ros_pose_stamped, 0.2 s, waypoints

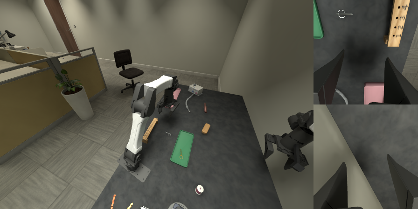R 399 -296 127, -2 3 -100, -1 100 3, 75. L 399 296 127, 0 -1 -100, 2 100 -1, 75. Camera -88 46 657, 65 42 -63, 54 -84 0
right_pose: {position: {x: 0.3988, y: -0.2961, z: 0.1272}, orientation: {x: 0.005, y: -1.000, z: -0.017, w: 0.008}}
right_gripper: {position: 0.0750}
left_pose: {position: {x: 0.3992, y: 0.2959, z: 0.1266}, orientation: {x: 0.012, y: 1.000, z: -0.007, w: 0.001}}
left_gripper: {position: 0.0750}

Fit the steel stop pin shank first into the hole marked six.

left_pose: {position: {x: 0.3965, y: 0.2954, z: 0.1231}, orientation: {x: 0.025, y: 1.000, z: -0.007, w: -0.005}}
left_gripper: {position: 0.0684}
